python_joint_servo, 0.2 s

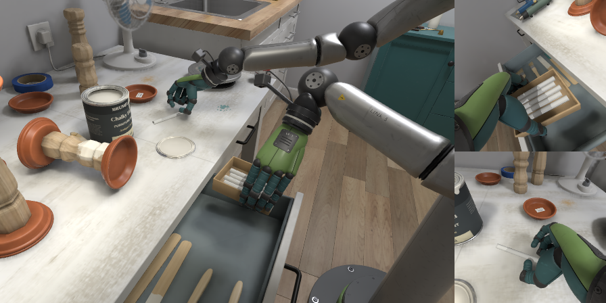R joints 46 8 -16 36 -2 -37 69, 787 -255 151, 35 35 -87, 70 -72 0, 16, tips 17 25 106, 17 68 108, 6 44 74, -10 40 66, -22 39 59. L joints 34 8 -50 82 -8 -101 105, 579 87 181, 16 -9 -98, -49 -87 0, 86, tips 16 5 125, 21 -98 126, 4 -96 125, -12 -96 122, -28 -97 106. Camera 673 542 586, -5 -81 -58, -100 1 8
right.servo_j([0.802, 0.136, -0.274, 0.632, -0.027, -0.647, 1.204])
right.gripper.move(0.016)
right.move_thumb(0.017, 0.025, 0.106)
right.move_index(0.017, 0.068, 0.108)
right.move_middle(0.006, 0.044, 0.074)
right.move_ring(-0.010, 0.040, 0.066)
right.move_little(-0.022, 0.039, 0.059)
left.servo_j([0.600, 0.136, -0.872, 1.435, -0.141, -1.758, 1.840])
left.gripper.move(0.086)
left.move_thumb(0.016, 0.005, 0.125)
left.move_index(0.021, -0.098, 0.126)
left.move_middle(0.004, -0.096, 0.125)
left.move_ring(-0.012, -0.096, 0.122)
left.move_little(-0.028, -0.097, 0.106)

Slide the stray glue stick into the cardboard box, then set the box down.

right.servo_j([0.803, 0.136, -0.275, 0.631, -0.028, -0.647, 1.205])
right.move_middle(0.006, 0.044, 0.075)
right.move_ring(-0.010, 0.040, 0.065)
right.move_little(-0.021, 0.039, 0.059)
left.servo_j([0.610, 0.167, -0.881, 1.493, -0.110, -1.756, 1.784])
left.gripper.move(0.071)
left.move_thumb(0.014, -0.013, 0.127)
left.move_index(0.021, -0.089, 0.127)
left.move_middle(0.004, -0.091, 0.125)
left.move_ring(-0.013, -0.092, 0.122)
left.move_little(-0.028, -0.095, 0.107)
